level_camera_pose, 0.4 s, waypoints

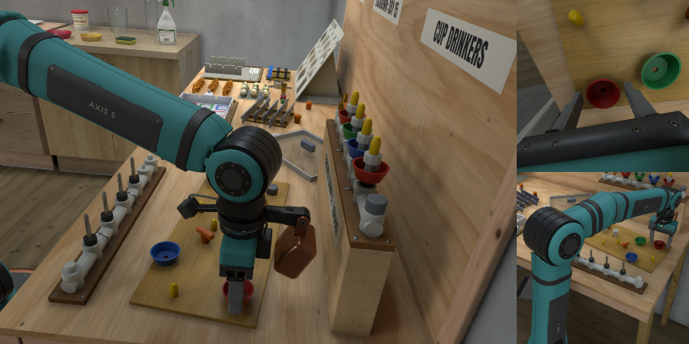R -3 466 459, 0 100 0, 8 0 100, 67. Camera 496, 3 48 87, 100 -6 0
R499616365500600500508500600067

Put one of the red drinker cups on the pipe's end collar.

R499615365500600500508500600049
